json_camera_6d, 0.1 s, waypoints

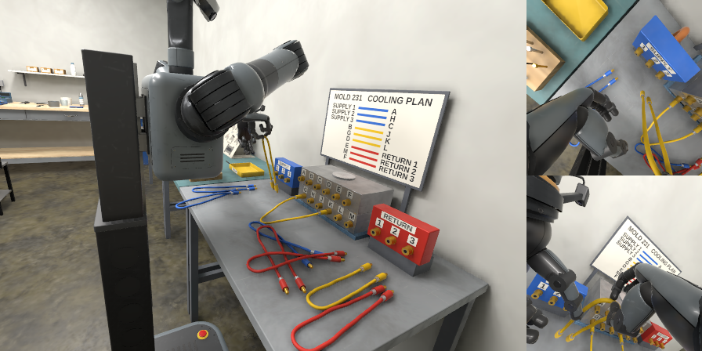R 10 -159 1075, 36 85 39, 89 -43 11, 0, tips 18 35 108, 24 53 109, 6 45 64, -14 42 56. L -48 -129 1142, 29 74 -61, 24 -67 -70, 47, tips 17 -15 124, 26 -79 125, 6 -79 125, -13 -41 66. Base. Camera 1279, 8 -95 -30
{"right": {"position": [0.010, -0.159, 1.075], "rotation": [-0.268, -0.312, 0.912, 0.894, -0.433, 0.115], "gripper": 0.000, "thumb": [0.018, 0.035, 0.108], "index": [0.024, 0.053, 0.109], "middle": [0.006, 0.045, 0.064], "ring": [-0.014, 0.042, 0.056]}, "left": {"position": [-0.048, -0.129, 1.142], "rotation": [0.925, -0.054, 0.376, 0.245, -0.672, -0.699], "gripper": 0.047, "thumb": [0.017, -0.015, 0.124], "index": [0.026, -0.079, 0.125], "middle": [0.006, -0.079, 0.125], "ring": [-0.013, -0.041, 0.066]}, "base": [0.000, 0.000, 0.000]}

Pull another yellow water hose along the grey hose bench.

{"right": {"position": [0.001, -0.203, 1.057], "rotation": [-0.269, -0.314, 0.911, 0.882, -0.461, 0.101], "gripper": 0.000, "thumb": [0.021, 0.055, 0.096], "index": [0.022, 0.034, 0.094], "middle": [0.006, 0.045, 0.064], "ring": [-0.013, 0.042, 0.056]}, "left": {"position": [-0.048, -0.128, 1.142], "rotation": [0.925, -0.054, 0.376, 0.245, -0.671, -0.699], "gripper": 0.047, "thumb": [0.017, -0.015, 0.124], "index": [0.026, -0.079, 0.125], "middle": [0.006, -0.078, 0.125], "ring": [-0.013, -0.041, 0.067]}, "base": [0.000, 0.000, -0.001]}
